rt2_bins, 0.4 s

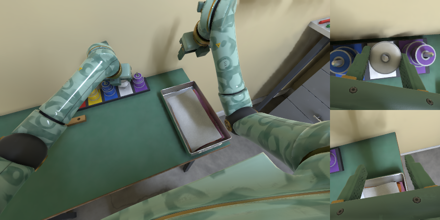R 562 -276 170, 50 -1 -86, -1 -100 0, 65. L 627 -7 71, 48 -14 -86, -28 -96 0, 48. Base. Head -20 57. Camera 145 -24 524, 51 -19 -84, -35 -94 0

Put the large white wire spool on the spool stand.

0 128 128 128 128 128 128 105 128 129 120 128 128 128 168 128 128 128 128 128
